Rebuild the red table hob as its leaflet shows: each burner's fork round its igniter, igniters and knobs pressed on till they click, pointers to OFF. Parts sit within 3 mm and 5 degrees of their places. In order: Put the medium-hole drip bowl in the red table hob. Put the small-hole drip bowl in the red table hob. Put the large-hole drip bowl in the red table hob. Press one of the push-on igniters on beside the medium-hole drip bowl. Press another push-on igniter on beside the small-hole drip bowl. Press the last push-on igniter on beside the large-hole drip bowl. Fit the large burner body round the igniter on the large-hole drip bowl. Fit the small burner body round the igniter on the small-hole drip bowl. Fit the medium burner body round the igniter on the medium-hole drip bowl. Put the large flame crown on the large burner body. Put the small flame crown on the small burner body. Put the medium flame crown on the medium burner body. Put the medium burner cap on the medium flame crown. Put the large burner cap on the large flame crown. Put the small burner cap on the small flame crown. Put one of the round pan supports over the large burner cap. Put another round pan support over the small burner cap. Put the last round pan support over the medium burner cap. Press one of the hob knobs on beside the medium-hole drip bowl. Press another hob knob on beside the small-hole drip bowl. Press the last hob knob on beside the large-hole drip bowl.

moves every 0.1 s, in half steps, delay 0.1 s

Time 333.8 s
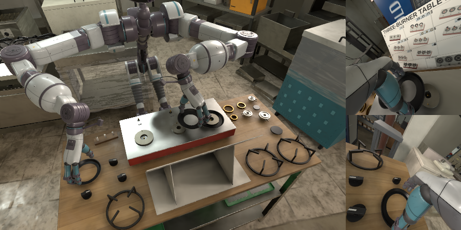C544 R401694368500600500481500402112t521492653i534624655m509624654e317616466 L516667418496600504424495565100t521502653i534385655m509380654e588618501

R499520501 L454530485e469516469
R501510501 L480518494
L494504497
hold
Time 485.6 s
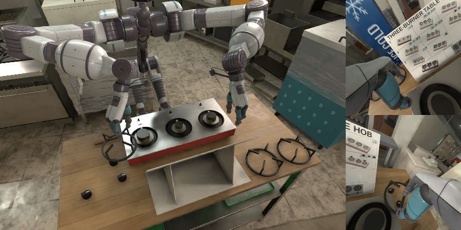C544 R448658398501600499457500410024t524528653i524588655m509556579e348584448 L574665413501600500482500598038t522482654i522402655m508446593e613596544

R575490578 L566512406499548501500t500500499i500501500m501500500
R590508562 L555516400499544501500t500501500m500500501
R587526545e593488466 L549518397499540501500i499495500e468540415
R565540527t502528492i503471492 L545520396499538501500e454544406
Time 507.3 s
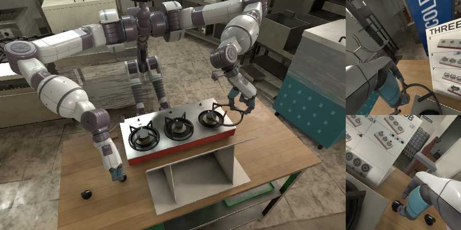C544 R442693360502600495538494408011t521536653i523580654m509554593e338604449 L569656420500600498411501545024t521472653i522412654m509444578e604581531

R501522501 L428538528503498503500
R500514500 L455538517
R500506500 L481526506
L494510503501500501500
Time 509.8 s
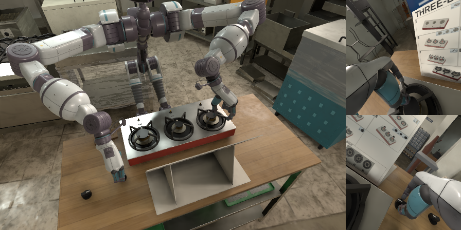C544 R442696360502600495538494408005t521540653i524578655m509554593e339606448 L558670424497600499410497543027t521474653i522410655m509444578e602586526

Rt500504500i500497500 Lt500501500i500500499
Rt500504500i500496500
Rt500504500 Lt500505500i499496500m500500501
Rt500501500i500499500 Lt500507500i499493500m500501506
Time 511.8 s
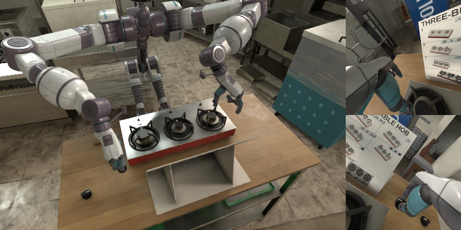C544 R446676365502600494532494406000t521545653i524574654m509555579e338597450 L566657429497600500413498548063t522499653i521385654m509446593e607582538

R563426565501532501500 L590472553500518500500e545514608
R568442571501534501500 L588482554500518500500e542524611
R572452572500536500500 L587486553499518499500
R573460577501536501500 L588492554499518499500e535556606
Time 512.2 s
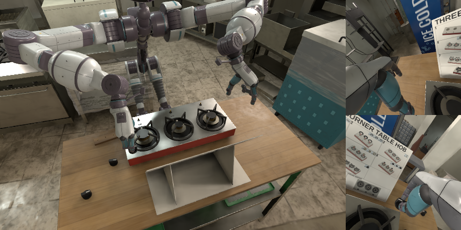C544 R460663380502600494509494401000t521545653i524574654m509555579e348589446 L585652440498600500420498560068t522503653i521382654m509446593e616587561

R576466579501538501500 L591496555499518499500e530558606
R580472581501538501500 L593502556500518500500
R582478583501538501500e610458472 L591502555499520499500
R579484582501538501500e618462475 L588508554499520499500
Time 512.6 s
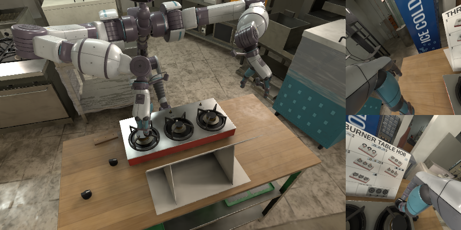C544 R476656396501600494482494402000t521545653i524574654m509555579e367580441 L604652452499600500429499570068t522503653i521382654m509446593e621598582

R579488582501538501500e624470478 L588514554499518499500
R580494584501538501500e628476482 L586522554500518500500
R580498584503538503500 L582530550500520500500
R580502584503538503500e640468501 L565538541499516499500
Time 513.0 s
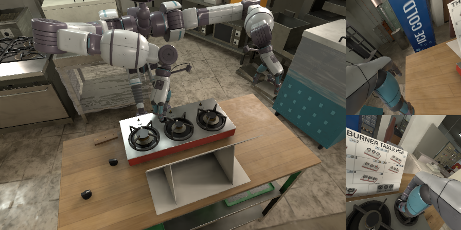C544 R491654414499600494456494411000t521545653i524574654m509555579e392575437 L622656464500600500440500580068t522503653i521382654m509446593e621607600

R583504584501538501500e646438523 L543540526499510499500
R582504585501538501500e650436536 L521530514
R580508584501540501500e639470530 L507516505
R577514581501540501500e628504521
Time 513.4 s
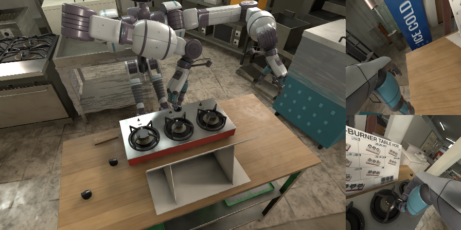C544 R508655432497600494433494426000t521545653i524574654m509555579e421565443 L629662468500600500444501583068t522502653i521382654m509446593e620611605

R577520581501540501500e622514523
R579524580501540501500e623510533
R577528581500540500500e616524532
R575534578500542500500e600570511
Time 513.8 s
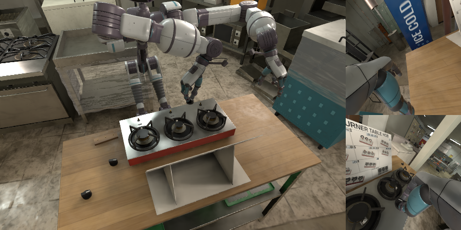C544 R524659448495600495414493449000t521545653i524574654m509555579e446568449 L628662467501600500444501583068t522502653i521382654m509446593e620611605

R569548572503542500500e582616492
R554554553503534500500t502507498e568610494
R534554534500520500500e547576500 L499500499500502500500
R516540518500510500500e521544499 L499498501
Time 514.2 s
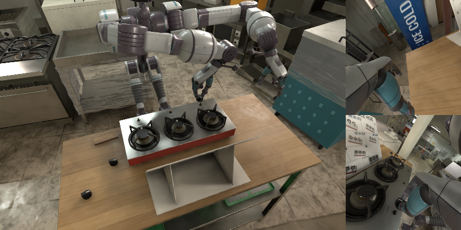C544 R536669460494600496405493471000t522545653i524574654m509555579e461588448 L629663467500600500444501583068t522502653i521382654m509446593e620611605

R504518510
R500504503
hold
hold
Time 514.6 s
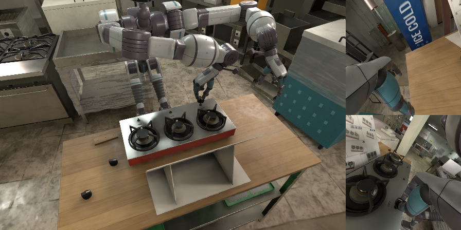C544 R536672462494600496404493472000t522545653i524574654m509555579e462590448 L628662468501600499444501583068t522502653i521382654m509446593e620611605

hold
hold
R501498499 L500500500
hold
L501502499
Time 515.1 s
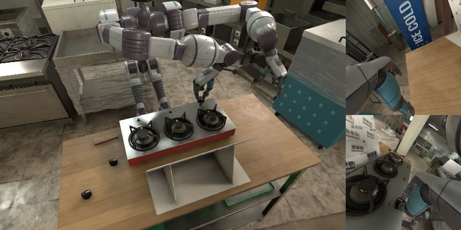C544 R536672462494600496404493472000t522545653i524574654m509555579e462590448 L628662467500600499444501583068t522502653i521382654m509446593e620611605

hold
hold
R500504500
R500508500501498501500
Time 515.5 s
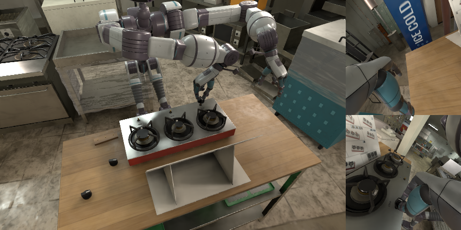C544 R537672462494600496404493472000t522545653i524574654m509555579e462591448 L629663467500600499444501583068t522502653i521382654m509446593e620611605

R500510500
R500512500
R500516500
R500516500e502520496
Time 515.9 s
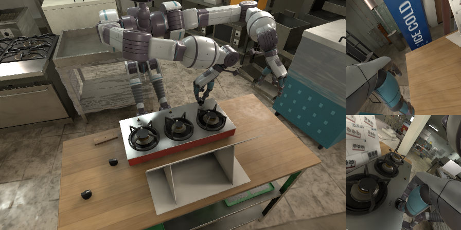C544 R536674462493600497404493471000t522545653i524574654m509555579e463592448 L629663467500600499444501583068t522502653i521382654m509446593e620611605

R500510500
R500504500
hold
hold
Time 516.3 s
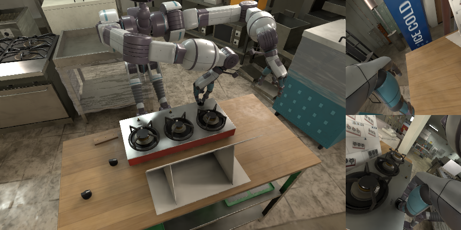C544 R537676461493600497404493471000t522545653i524574654m509555579e463594448 L629663467500600499444501583068t522502653i521382654m509446593e620611605

hold
R500506500
R500512500499500501500 L500500500
R500516500
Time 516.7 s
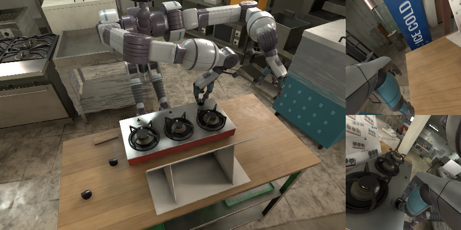C544 R536677462493600497404493471000t522545653i524574654m509555579e463595448 L629663467500600499444501583068t522502653i521382654m509446593e620611605

R501516501
R500518500
R500524500e502522496
R500524500500500500500e499524496
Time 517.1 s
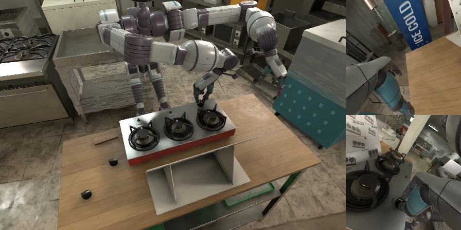C544 R537678462493600496404492472000t522546652i524574654m509555579e464596448 L628662468501600499444501583068t522502653i521382654m509446593e620611605

R499522499
R499514499
R499506499
R499498499e503488503 Le499500499
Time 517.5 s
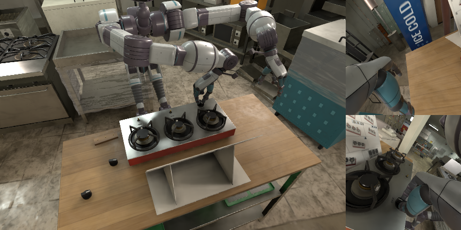C544 R537678462494600496404493471000t522546652i524574654m509555579e463597447 L628663467500600499444501583068t522502653i521382654m509446593e620611605

R499490499e501482504
R500490500
hold
hold
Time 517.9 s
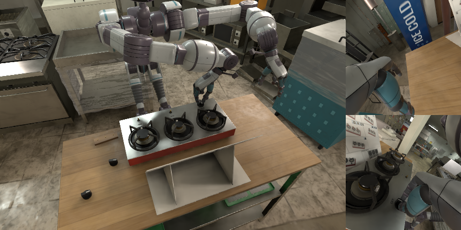C544 R537677462493600496404492472000t522545653i524574654m509555579e463595448 L629663467500600499444501583068t522502653i521382654m509446593e620610605

hold
Rt500504499i500496499
Rt501500500i500499500
Rt500499500i500501500
hold
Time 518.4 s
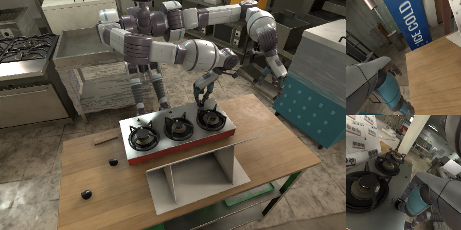C544 R537677462493600496404492472001t522544653i524575655m509555579e463595448 L629663467500600499444501583068t522502653i521382654m509446593e620610605

Rt500499500i500501500
Rt500499500i500501500
Rt500496500i500504500
hold
Rt500495500m500500502
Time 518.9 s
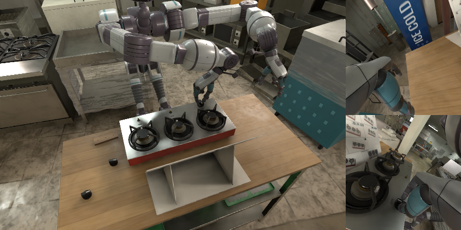C544 R537677462493600496404492472006t522541653i524579655m509555579e463595448 L629663467500600499444501583068t522502653i521382654m509446593e620610605

Rt499496500i499501500m500500507
Rm500501509
Rt500498500m500499506
Ri500501500m500500503
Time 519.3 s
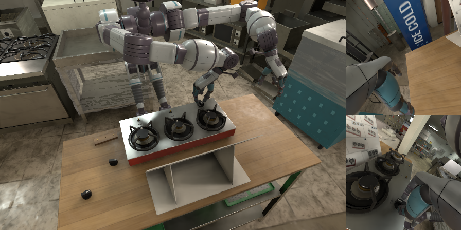C544 R537677462493600496404492472010t521537653i523580655m509555587e463595448 L629663467500600499444501583068t522502653i521382654m509446593e620610605

Rm500500503
hold
R500488500m500500503
R499470499e497470506
R488452490500496500500m500500502e484450504
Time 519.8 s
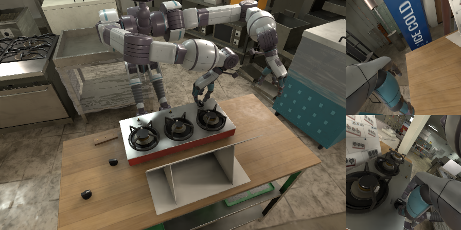C544 R537675462493600496404492472011t522536653i523581655m509555591e463592448 L629663467500600499444501583068t522502653i521382654m509446593e620610605

R467440476500490500500e459440494
R445440461500484500500m500499502e433440483
R427448448500476500500e421414491
R416460439500470500500e411390504
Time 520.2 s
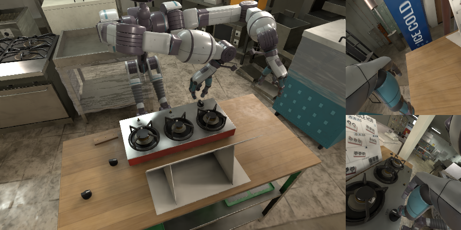C544 R529664456494600495407492463011t522536653i523581655m509554593e451578446 L629663467500600499444501583068t522502653i521382654m509446593e620611605

R412468437500468500500e402408500
R412476440501470501500e393448487
R412482437501470501500e388472481
R411486433500470500500e383480483
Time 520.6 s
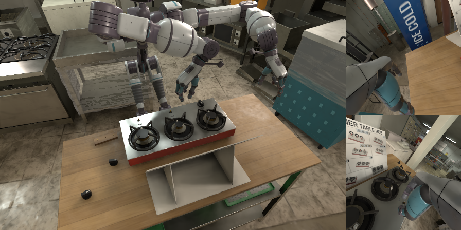C544 R510657442495600495418493443011t522536653i523581655m509554593e429564445 L629663468500600499444501583068t522502653i521382654m509446593e620611605

R411488433500470500500e379484487
R411492436500470500500e377492491
R409496437500470500500e376498495
R411498436500470500500e370508498
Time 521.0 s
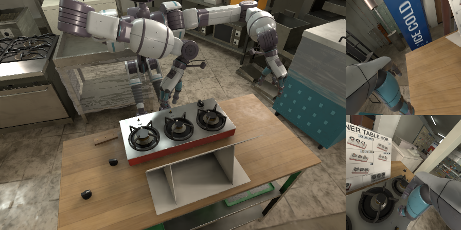C544 R491656428496600494433493426011t522536653i523581655m509554593e403562442 L629663467500600499444501583068t522502653i521382654m509446593e620611605

R409500434500470500500e366524499
R409506434500470500500
R409510434499468499500
R411512436499468499500e366548517
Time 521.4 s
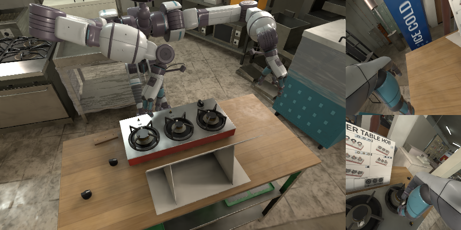C544 R473656414497600495451494413011t522536653i523581655m509554593e375568443 L629663467500600499444501583068t522502653i521382654m509446593e620611605

R412516437500470500500e365566519
R411522436500470500500e373564527
R412526434499470499500e382552538
R413532436499468499500e387560542
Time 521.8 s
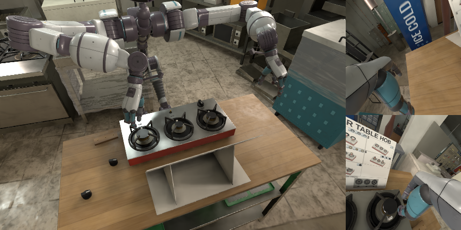C544 R454660400498600495473495404011t522536653i523581655m509554593e348580449 L629663467500600499444501583068t522502653i521382654m509446593e620611605

R416538439499468499500
R419548442499470499500
R423558443499470499500
R431570449499472499500
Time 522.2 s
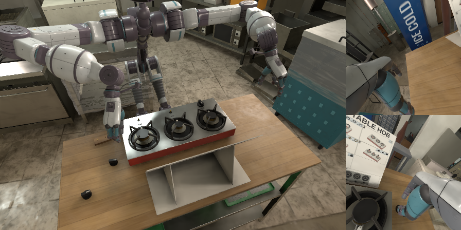C544 R437668388499600495495495400011t522536653i523581655m509554593e329592458 L629663467500600499444501583068t522502653i521382654m509446593e620611605

R442584458500474500500e456544527
R462584470499482499500e477534513
R481574482499492499500
R493550493
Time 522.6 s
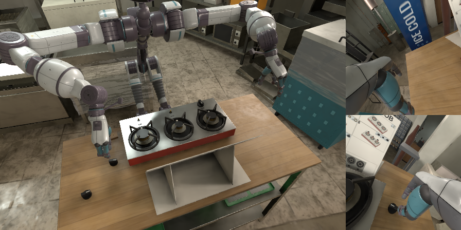C544 R426685380500600495512495401011t522536653i523581655m509554593e323600461 L628662467500600499444501583068t522502653i521382654m509446593e620611605

R499524499
R500506500
hold
hold
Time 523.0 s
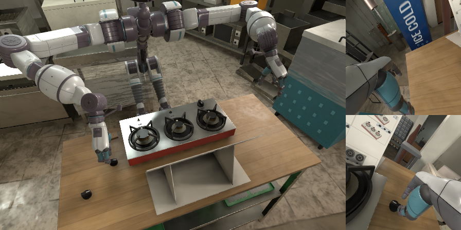C544 R426690379500600494512494401011t522536653i523581655m509554593e323602460 L629663467500600499444501583068t522502653i521382654m509446593e620610605

R511510500 L500500500
R520520504
R517526504
R507524502
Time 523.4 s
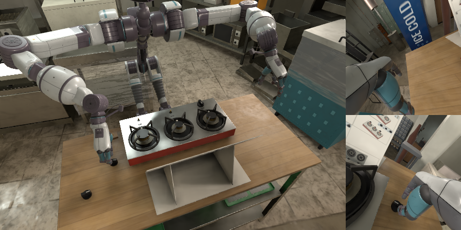C544 R428692380500600494512494401011t522536653i523581655m509554593e326602458 L629663467500600499444501583068t522502653i521382654m509446593e620611605

R500520500
R500514500
R500508500
hold
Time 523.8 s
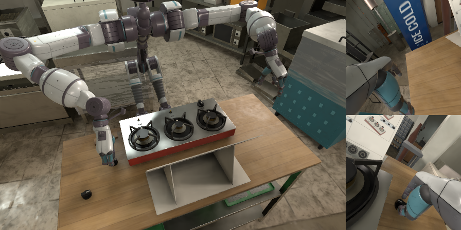C544 R428696380500600494512494401011t522536653i523581655m509554593e326604458 L628662467501600499444501583068t522502653i521382654m509446593e620611605

hold
Ri500499500
Rt500503500i500496500
hold
Rt500503500i501496500
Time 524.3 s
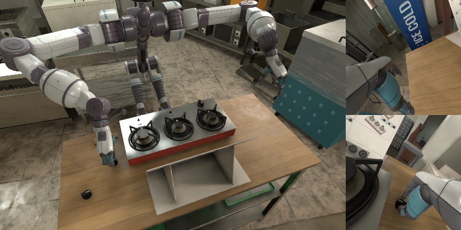C544 R428696380500600494512494401008t522538653i523578655m509554593e326604458 L629663467500600499444501583068t522502653i521382654m509446593e620611605

Rt500503500i501496500
Ri500496500
Rt499503500i500496500
Rt499503500i500496500
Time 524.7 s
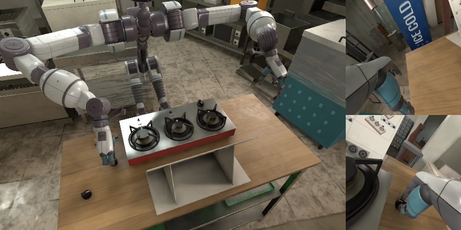C544 R428696380500600494512494401002t522541653i524574655m509554593e326604458 L629663467500600499444501583068t522502653i521382654m509446593e620611605

Rt499500500i500498500
Rt500502499i500497499m500500499
Rt501505498i501494498m500500497
Rt501509497i501492497m500499496
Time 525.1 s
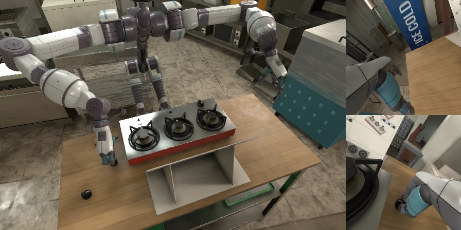C544 R428696380500600494512494401001t521541653i524572655m509554593e326604458 L629663467500600499444501583068t522502653i521382654m509446593e620611605

Rt501508498m500500496
Rt501508498m500500496
Rm500500496
Rm500500496
